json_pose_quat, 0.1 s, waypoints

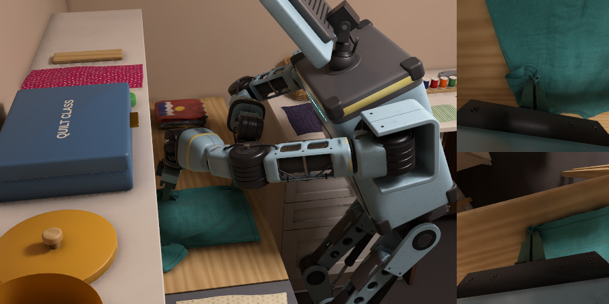R 358 -150 17, 22 1 -98, 0 100 1, 2. L 580 -115 23, 25 -6 -97, 26 97 0, 3. Base. Camera 601 1244 990, -13 -85 -52, -99 16 -1
{"right": {"position": [0.358, -0.150, 0.017], "rotation": [0.111, 0.000, 0.994, 0.007], "gripper": 0.002}, "left": {"position": [0.580, -0.115, 0.023], "rotation": [0.128, 0.128, 0.983, -0.016], "gripper": 0.003}, "base": [0.000, 0.000, 0.000]}

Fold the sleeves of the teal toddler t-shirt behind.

{"right": {"position": [0.358, -0.148, 0.024], "rotation": [0.112, -0.003, 0.994, 0.006], "gripper": 0.001}, "left": {"position": [0.582, -0.115, 0.042], "rotation": [0.128, 0.125, 0.984, -0.018], "gripper": 0.001}, "base": [-0.001, 0.000, 0.000]}
